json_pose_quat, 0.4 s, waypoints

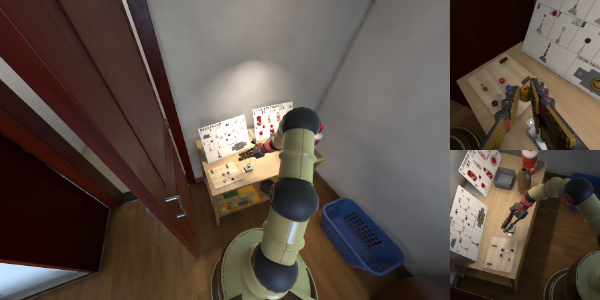R 619 -252 180, 50 50 -71, 71 -70 0, 18. Camera 50 152 1002, 61 -29 -74, -43 -90 0
{"arm": {"position": [0.619, -0.252, 0.180], "rotation": [0.146, -0.852, -0.359, -0.352], "gripper": 0.018}}

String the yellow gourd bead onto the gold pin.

{"arm": {"position": [0.609, -0.302, 0.234], "rotation": [0.148, -0.852, -0.360, -0.351], "gripper": 0.000}}
